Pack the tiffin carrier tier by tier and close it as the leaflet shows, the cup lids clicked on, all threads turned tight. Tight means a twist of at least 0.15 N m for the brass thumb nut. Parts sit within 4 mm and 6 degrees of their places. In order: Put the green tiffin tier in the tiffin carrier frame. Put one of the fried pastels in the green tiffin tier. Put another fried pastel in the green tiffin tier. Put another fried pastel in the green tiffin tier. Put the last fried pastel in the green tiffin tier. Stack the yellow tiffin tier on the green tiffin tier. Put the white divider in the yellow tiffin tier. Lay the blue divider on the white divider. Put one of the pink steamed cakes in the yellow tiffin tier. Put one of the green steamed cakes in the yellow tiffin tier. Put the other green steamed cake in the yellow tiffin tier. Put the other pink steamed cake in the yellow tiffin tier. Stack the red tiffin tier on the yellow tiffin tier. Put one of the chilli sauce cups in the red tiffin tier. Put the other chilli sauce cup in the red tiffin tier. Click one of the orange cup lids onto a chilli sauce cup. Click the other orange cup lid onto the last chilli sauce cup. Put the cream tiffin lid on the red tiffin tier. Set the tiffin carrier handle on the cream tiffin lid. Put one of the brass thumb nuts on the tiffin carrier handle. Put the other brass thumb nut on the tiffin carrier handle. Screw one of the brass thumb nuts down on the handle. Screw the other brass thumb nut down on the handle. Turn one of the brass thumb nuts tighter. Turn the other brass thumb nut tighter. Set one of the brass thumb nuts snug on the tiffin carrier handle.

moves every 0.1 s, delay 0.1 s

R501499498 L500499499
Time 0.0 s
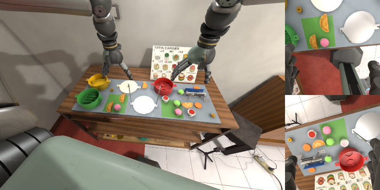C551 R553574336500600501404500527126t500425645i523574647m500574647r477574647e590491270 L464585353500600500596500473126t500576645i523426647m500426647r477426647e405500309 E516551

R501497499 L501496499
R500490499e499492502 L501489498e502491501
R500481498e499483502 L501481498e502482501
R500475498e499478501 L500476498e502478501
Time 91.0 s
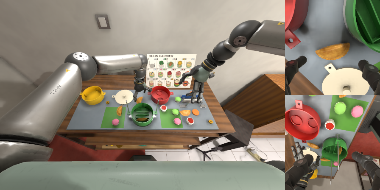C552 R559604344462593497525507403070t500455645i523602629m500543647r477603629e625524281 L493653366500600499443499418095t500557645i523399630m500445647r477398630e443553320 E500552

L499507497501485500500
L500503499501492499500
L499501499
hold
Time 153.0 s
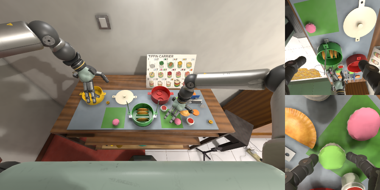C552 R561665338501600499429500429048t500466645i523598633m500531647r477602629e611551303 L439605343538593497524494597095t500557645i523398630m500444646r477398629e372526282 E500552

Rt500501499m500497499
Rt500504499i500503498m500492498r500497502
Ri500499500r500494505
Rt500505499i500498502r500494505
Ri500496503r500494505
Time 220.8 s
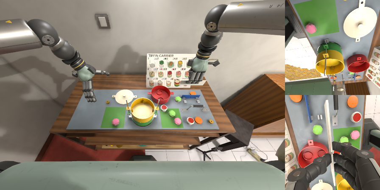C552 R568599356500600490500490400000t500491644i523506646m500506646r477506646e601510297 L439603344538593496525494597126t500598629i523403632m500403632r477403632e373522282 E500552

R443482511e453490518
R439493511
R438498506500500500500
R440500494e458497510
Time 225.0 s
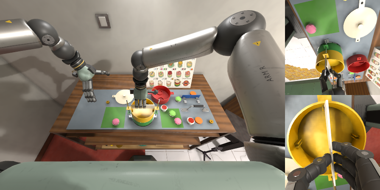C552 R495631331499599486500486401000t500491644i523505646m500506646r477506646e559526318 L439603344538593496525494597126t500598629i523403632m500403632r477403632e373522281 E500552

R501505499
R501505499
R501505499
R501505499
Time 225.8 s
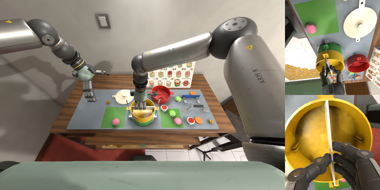C552 R495636332499599486500486401000t500491644i523505646m500506646r477506646e558529319 L439603343538593496525494597126t500598629i523403632m500403632r477403632e373522281 E500552

R501505498
R501505499
R501505499
R501505499
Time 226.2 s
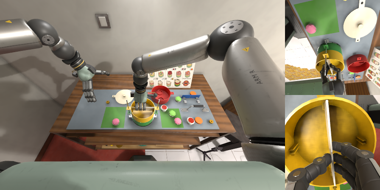C552 R495638332499599486500486401000t500491644i523505646m500506646r477506646e558531319 L439603344538593496525494597126t500598629i523403632m500403632r477403632e373522281 E500552

R501504499
R501504499
R501505498
R501505498
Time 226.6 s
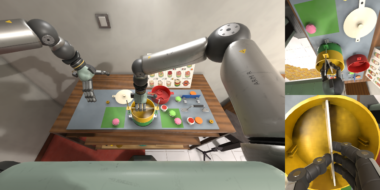C552 R495641332499599486500486401000t500491644i523505646m500506646r477506646e558532319 L439603343538593496525494597126t500598629i523403632m500403632r477403632e373522281 E500552

R501504499
hold
Rt500525485r500483491
hold
R501499499
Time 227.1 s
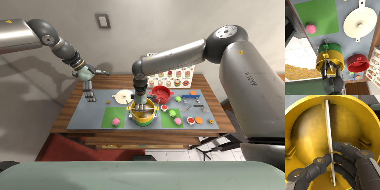C552 R495642331500599486500486401000t500491644i523505646m500506646r477506646e557534320 L439603344538593496525494597126t500598629i523403632m500403632r477403632e373522281 E500552

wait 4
Rt500514493i500491496m500493497r500491496
Rt500501500i500499500m500499500r500499500
Rt500499500i500501500m500501500r500501500
hold
Rt500500499i500501499m500501499r500501499
Rt500500499
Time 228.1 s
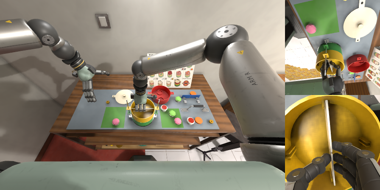C552 R495642331499599486500486401001t500489644i523507647m500507646r477507647e557534320 L439603344538593496525494597126t500598629i523403632m500403632r477403632e373522281 E500552

Rt500496500i500505500m500505500r500505500
Rt500492500i500509500m500509500r500508500
Rt500492501i500507501m500507501
Rt500496501i500504500
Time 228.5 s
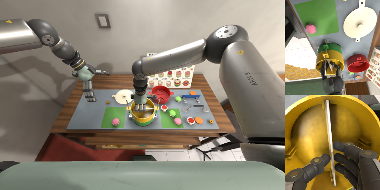C552 R495642331499599486500486401008t500486644i523511646m500511646r477511646e557534320 L439603344538593496525494597126t500598629i523403632m500403632r477403632e373522281 E500552

R501497499t500500501
R501493499
R501488499t500501500
R501484499
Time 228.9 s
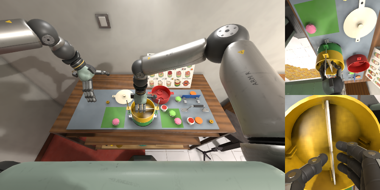C552 R495641331499599486500486401015t500482645i523515646m500515646r477516646e557533320 L439603343538593496525494597126t500598629i523403632m500403632r477403632e373522281 E500552

R501483499
R501485499
R501490499
R501495499
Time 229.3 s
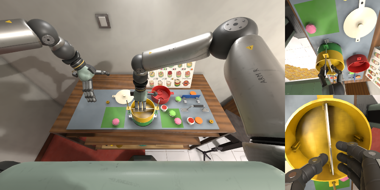C552 R495634332499599486500486401015t500483645i523515646m500515646r477516646e559529319 L439603344538593496525494597126t500598629i523403632m500403632r477403632e373522281 E500552

hold
hold
R501493499t500498500i500502500m500502500r500502500
R503486502500502499500
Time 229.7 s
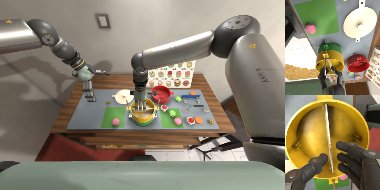C552 R495633331499599486500486401015t500483645i523515646m500515646r477516646e559528318 L439603344538593496525494597126t500598629i523403632m500403632r477403632e373522281 E500552

R511481512500509499500i500502500
R519480524501517498500
R529487538502525497500
R535496547502531496500
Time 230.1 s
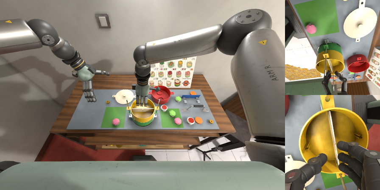C552 R499626337499599486487486402018t500481645i523517646m500517646r477518646e562525318 L439603344538593496525494597126t500598629i523403632m500403632r477403632e374522282 E500552

R538500548502533496500
R539500546503534496500e507506501
R540500539503535496500
R540499531503536496500
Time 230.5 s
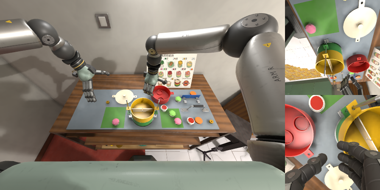C552 R514625358499599490442491419019t500481645i523517646m500517646r477518646e567527317 L439603343538593496525494597126t500598629i523403632m500403632r477403632e373522281 E500552

R540499522503536497500
R541499517503536497500
R541499510503536498500
R539499503503535498500e527501493
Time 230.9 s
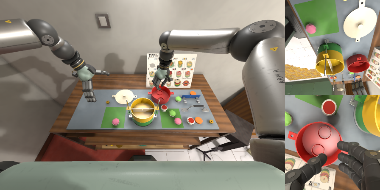C552 R532625369499600494408497462019t500481645i523517646m500517646r477518646e576531317 L439603343538593496525494597126t500598629i523403632m500403632r477403632e373522281 E500552

R540499496503536498500e530496489
R539499489503536499500e535498486
R539500484503536500500
R540502483503537500500
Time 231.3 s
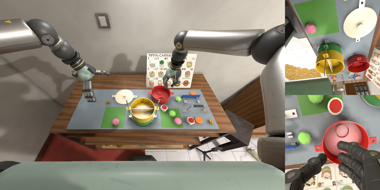C552 R549625369500600499401500514019t500481645i523517646m500517646r477518646e591530312 L439603343538593496525494597126t500598629i523403632m500403632r477403632e373522281 E500552

R539507487502536501500
R540512493502536501500
R540519501502536501500e520514489
R540524508502536502500
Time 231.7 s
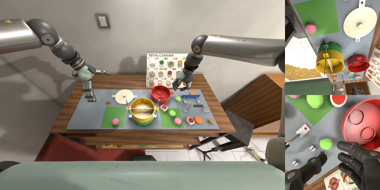C552 R566628364499600504423497564019t500481645i523517646m500517646r477518646e607535304 L439603344538593496525494597126t500598629i523403632m500403632r477403632e373522281 E500552

R539526513503536502500
R539528515503536502500
R535526514502532502500
R529522511502527501500
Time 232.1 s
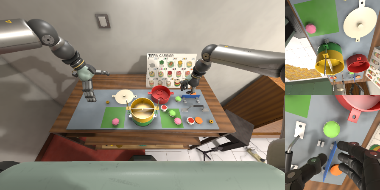C552 R583640370499600508468492595019t500481645i523517646m500517646r477518646e613543301 L439603344538593496525494597126t500598629i523403632m500403632r477403632e373522281 E500552

R520515508502520501500
R513508504502512500500
R506503501501505500500
hold
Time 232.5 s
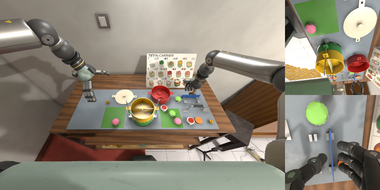C552 R593647374500600510499490600019t500481645i523517646m500517646r477518646e614549300 L439603343538593496525494597126t500598629i523403632m500403632r477403632e373522281 E500552

hold
hold
hold
R499499499
R498499499
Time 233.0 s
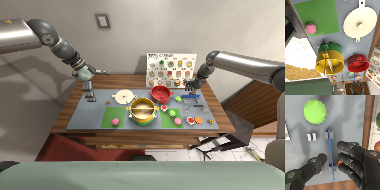C552 R593648374500600510500490600019t500481645i523517646m500517646r477518646e614549300 L439603343538593496525494597126t500598629i523403632m500403632r477403632e373522281 E500552

hold
hold
hold
R499505499501500500500
R499512500
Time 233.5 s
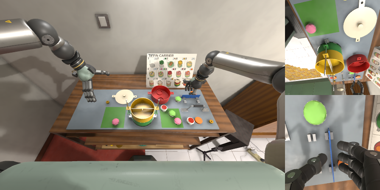C552 R593648374500600510499490600019t500481645i523517646m500517646r477518646e614549301 L439603343538593496525494597126t500598629i523403632m500403632r477403632e373522281 E500552

R499520499e493507506
R499524499e492510506
R499520499
R500514499
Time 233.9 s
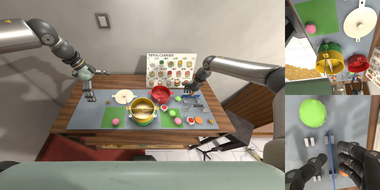C552 R592655374500599511499489599019t500481645i523517646m500517646r477518646e612552302 L439603343538593496525494597126t500598629i523403632m500403632r477403632e373522281 E500552

R500506499
hold
hold
R500499499t500502500i500499500m500499500r500499500
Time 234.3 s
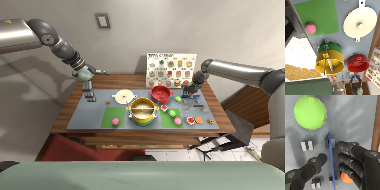C552 R592659374500599511499489599019t500481645i523517646m500517646r477518646e612555302 L439603343538593496525494597126t500598629i523403632m500403632r477403632e373522281 E500552

Rt500505500i500496500m500495500r500496500
hold
Rt500505500i500496500m500495500r500496500
Rt500505500i500496500m500495500r500496500
Rt500505500i500496500m500495500r500496500
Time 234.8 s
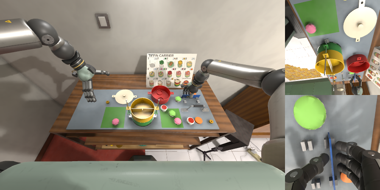C552 R592660374500599511499489599010t500485645i523514646m500513647r477514646e612555302 L439603343538593496525494597126t500598629i523403632m500403632r477403632e373522281 E500552

Rt500505500i500495500m500495500r500496500
Rt500505500i500495500m500495500r500496500
Rt500505500i500495500m500495500r500496500
Rt500500499i500495500m500500499r500495500
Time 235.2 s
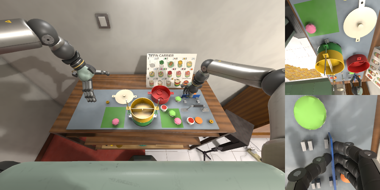C552 R592660374500599511499489599001t500490645i523509647m500508647r477510646e612555302 L439603343538593496525494597126t500598629i523403632m500403632r477403632e373522281 E500552

Rt500502499i500499500m500498499r500498500
Rt500513494i500494497m500492497r500495498
Rt500525487i500489495m500487495r500491495
Rt500531480i500484492m500483492r500486492
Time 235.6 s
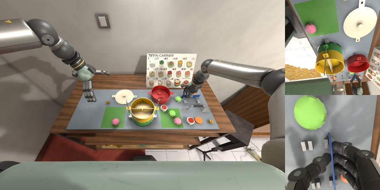C552 R592659374500599511499489599000t500490645i523507647m500507647r477507647e612555302 L439603343538593496525494597126t500598629i523403632m500403632r477403632e373522281 E500552

hold
Rt500529481i500484492m500482491r500485493
hold
hold
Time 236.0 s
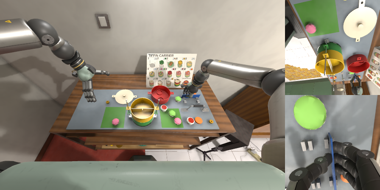C552 R592660374500599511499489599000t500493644i523507647m500507647r477507646e612555302 L439603343538593496525494597126t500598629i523403632m500403632r477403632e373522281 E500552

R500493499
R500486499
R499476498
R495468496500498500500
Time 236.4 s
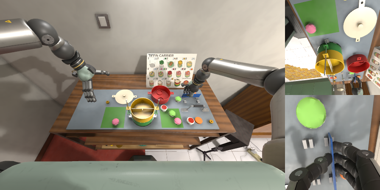C552 R592656374500599511499489599000t500493644i523507647m500507647r477507646e612554302 L439603343538593496525494597126t500598629i523403632m500403632r477403632e373522281 E500552

R486463491500493500500
R476460486499489500500e502477497
R470457483499486499500
R465454481499484499500
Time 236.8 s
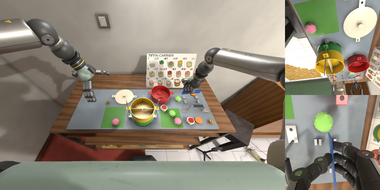C552 R585640370499599511488489599000t500493644i523507647m500507647r477507646e615546299 L439603343538593496525494597126t500598629i523403632m500403632r477403632e373522281 E500552

R464453480499483500500e494470500
R463455481499482500500e488462502
R458460484498479500500e481463506
R453468489498477499500e474473512
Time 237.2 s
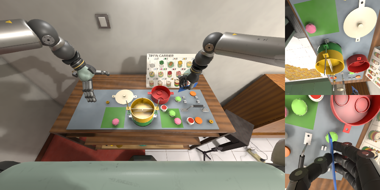C552 R569621363497600509462490592000t500493644i523507647m500507647r477507646e614532298 L439603344538593496525494597126t500598629i523403632m500403632r477403632e373522281 E500552

R447478496499475500500e468483518
R443488500499473500500e463489521
R442495499499472500500e461494522
R441498493500471501500e462495519
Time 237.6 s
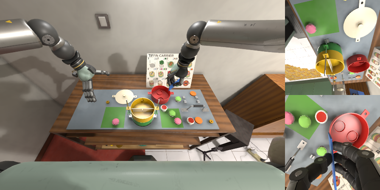C552 R545612361495600506430492571000t500493644i523507647m500507647r477507646e601523304 L439603344538593496525494597126t500598629i523403632m500403632r477403632e373522281 E500552

R445499481500474501500
R450498469500476501500
R456499459500478502500
R461500454500480502500t500528482i500483491r500485492
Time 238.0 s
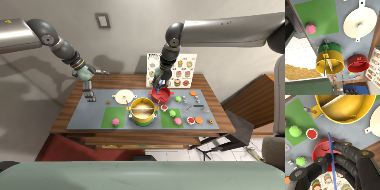C552 R522612351493600503408492538000t500493644i523507647m500507647r477507646e588521310 L439603343538593496525494597126t500598629i523403632m500403632r477403632e373522281 E500552

R464499453500482501500e484494504
R464500453500483501500e480493504
R464503454500483501500
R468508459500485501500
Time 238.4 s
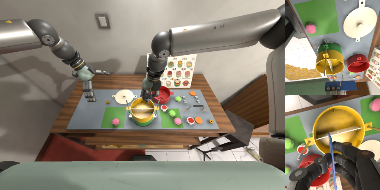C552 R505613332491600502401491512000t500493644i523507646m500507647r477507646e581518312 L439603344538593496525494597126t500598629i523403632m500403632r477403632e373522281 E500552

R481521474500490501500
R495532490
R502528498
R502517500
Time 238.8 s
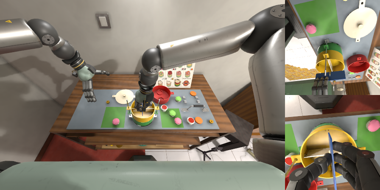C552 R498623323490600500400490500000t500493644i523507646m500507647r477507646e574523315 L439603344538593496525494597126t500598629i523403632m500403632r477403632e374522282 E500552

R501508499
hold
hold
hold
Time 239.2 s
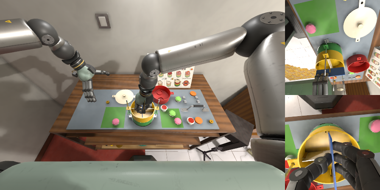C552 R498626323490600500400490500000t500493644i523507646m500507647r477507646e573526316 L439603344538593496525494597126t500598629i523403632m500403632r477403632e373522281 E500552

hold
hold
R503499499
R503500499
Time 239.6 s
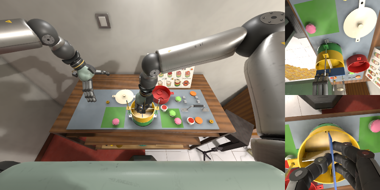C552 R498626323490600500400490500000t500493644i523507646m500507647r477507646e573526316 L439603344538593496525494597126t500598629i523403632m500403632r477403632e373522281 E500552

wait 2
R501499499
hold
R502499499
R502500499500500501500
R502501498500500502500e504500499
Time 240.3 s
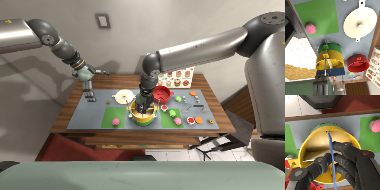C552 R499626323490600500400490500000t500493644i523507646m500507647r477507646e574526316 L439603344538593496525494597126t500598629i523403632m500403632r477403632e373522281 E500552

R502501497501500502500
R502501498501501502500
hold
R501501499
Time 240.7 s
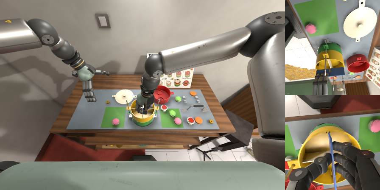C552 R499627323487599501401487501000t500493644i523507646m500507647r477507646e576526316 L439603344538593496525494597126t500598629i523403632m500403632r477403632e373522281 E500552

R501503499
R501505499
R501505499
R501505498
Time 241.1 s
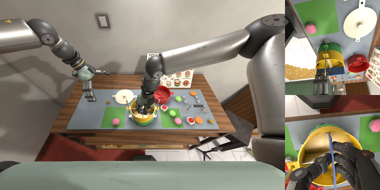C552 R499628323487599501401487501000t500493644i523507646m500507647r477507646e576528316 L439603344538593496525494597126t500598629i523403632m500403632r477403632e373522281 E500552

R501505498t500527483
R500505499
R500504500
R501504499
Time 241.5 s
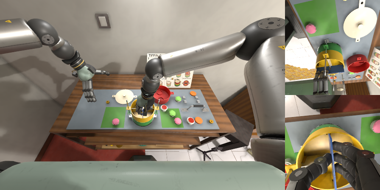C552 R499631322487599501401487501000t500492645i523506646m500507647r477507646e576529317 L439603344538593496525494597126t500598629i523403632m500403632r477403632e373522281 E500552

R501505499
R501505499
R501505499
R501505499
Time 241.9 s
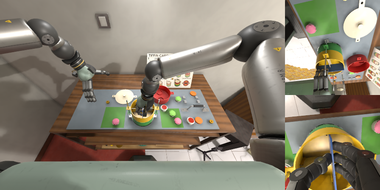C552 R499633323487599501401487501000t500492645i523506646m500507647r477507646e575531317 L439603344538593496525494597126t500598629i523403632m500403632r477403632e373522281 E500552

R501499499
hold
hold
hold
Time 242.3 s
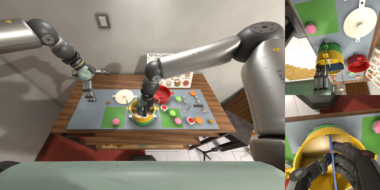C552 R499633323487599501401487501000t500492645i523506646m500507647r477507646e575531318 L439603344538593496525494597126t500598629i523403632m500403632r477403632e373522281 E500552

hold
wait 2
R502500498
hold
hold
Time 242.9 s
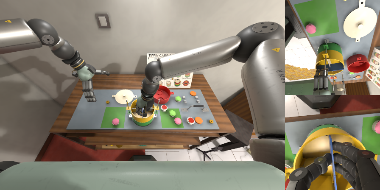C552 R499634322487599501401487501000t500492645i523506646m500507647r477507646e575531317 L439603344538593496525494597126t500598629i523403632m500403632r477403632e373522281 E500552

hold
R501500499
hold
R501501499
R501502499
R501504499
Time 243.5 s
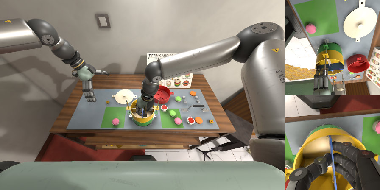C552 R499634322487599501401487501000t500492645i523506646m500507647r477507646e575532317 L439603344538593496525494597126t500598629i523403632m500403632r477403632e373522281 E500552

R501505498502500500500
R501505498
R501505498
R501505499
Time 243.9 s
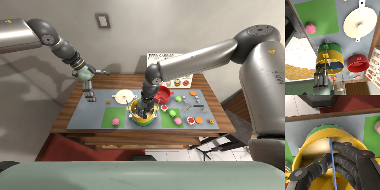C552 R499637322487599503401487501000t500492645i523506646m500507647r477507646e575533318 L439603344538593496525494597126t500598629i523403632m500403632r477403632e373522281 E500552

R501505499
R500504499
R500505499
R501505499
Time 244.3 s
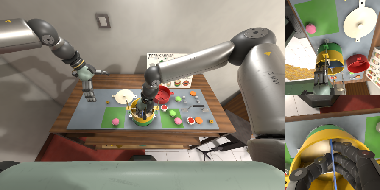C552 R499639322487599503401487500000t500492645i523506646m500507647r477507646e574535318 L439603344538593496525494597126t500598629i523403632m500403632r477403632e373522281 E500552

R501505499
R501505499
R501505498
R501503498
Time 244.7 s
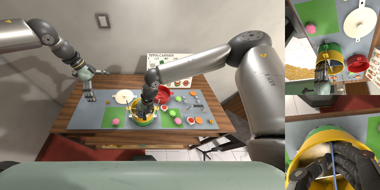C552 R499642322487599503401487501000t500492645i523506646m500507647r477507646e574537319 L439603344538593496525494597126t500598629i523403632m500403632r477403632e373522281 E500552

R501499499t500527484r500484492
hold
hold
hold
hold
